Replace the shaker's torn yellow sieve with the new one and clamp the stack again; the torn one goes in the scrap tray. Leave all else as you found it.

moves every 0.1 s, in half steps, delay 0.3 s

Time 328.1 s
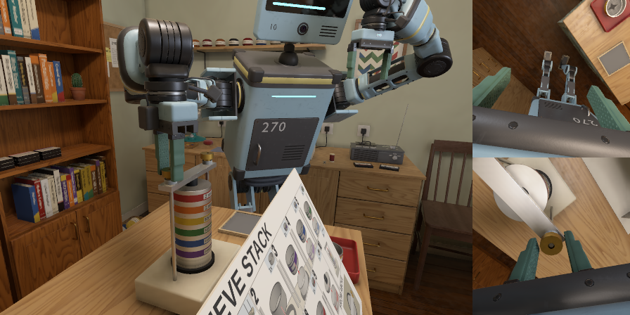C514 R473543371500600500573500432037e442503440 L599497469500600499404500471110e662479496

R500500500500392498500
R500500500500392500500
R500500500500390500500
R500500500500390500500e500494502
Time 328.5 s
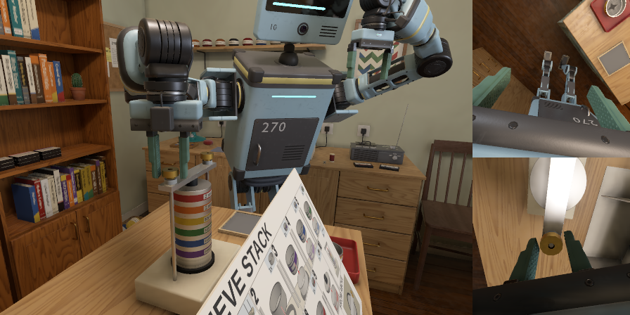C514 R473543371500600500600500508037e442503440 L599497469500600499404500471110e662479496

R500500500500392500500
R500498500500392500500
R500502500500390500500
R500500500500390498500
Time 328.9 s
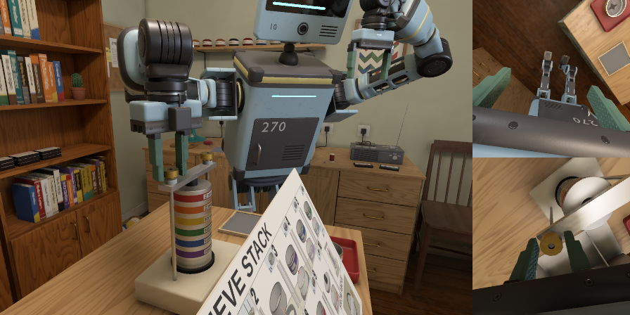C514 R472543371500600500561500579037e442503440 L599497469500600499404500471110e662478496

R500500500500392498500
R500500500500392500500
R500500500500390500500
R500500500500390500500
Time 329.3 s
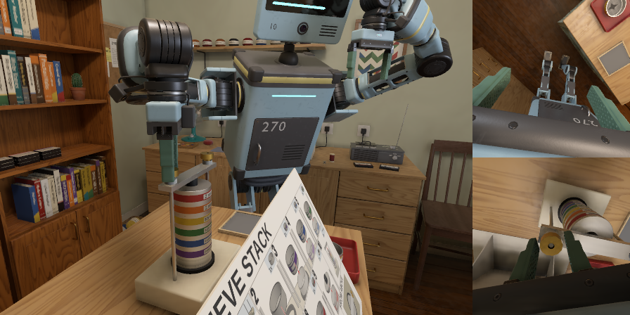C514 R473543371500600500493500600037e442503440 L599497469500600499404500471110e662478496

R500500500500390500500e500494500
R500500500500392500500
R500498500500400500478
R500500500500444500500
